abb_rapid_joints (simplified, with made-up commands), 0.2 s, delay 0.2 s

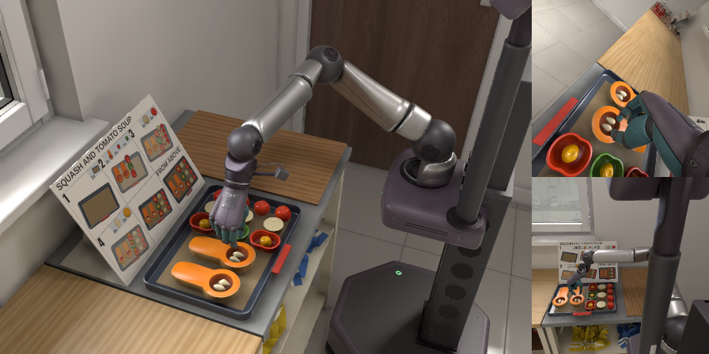R joints -1 62 77 81 -53 54 -16, 440 426 87, 0 -14 -99, 1 99 -14, 8, tips 15 30 125, 16 63 126, 7 44 73, -10 41 65, -21 39 59. Torso joints 557. Base. Camera 33 1331 1080, 27 -73 -63, -93 -36 1
MoveAbsJ [-0.5,62.4,76.6,81.1,-52.7,54.0,-16.0], v10, fine, tool0;
g_MoveTo 7.9;
Set_thumb [14.7,30.4,124.9];
Set_index [15.6,62.7,125.9];
Set_middle [6.6,43.9,73.2];
Set_ring [-9.6,40.8,65.2];
Set_little [-21.5,39.4,58.9];
Set_torso [557.1];
Set_base [0.0,0.0,0.0];

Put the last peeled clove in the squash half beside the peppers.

MoveAbsJ [-0.5,61.5,77.2,80.4,-51.8,55.2,-16.0], v20, fine, tool0;
g_MoveTo 8.5;
Set_thumb [14.6,28.7,124.4];
Set_index [15.0,64.8,125.4];
Set_middle [6.6,44.0,74.4];
Set_ring [-9.6,39.8,66.2];
Set_little [-21.3,39.4,59.0];
Set_base [0.0,-0.2,0.0];
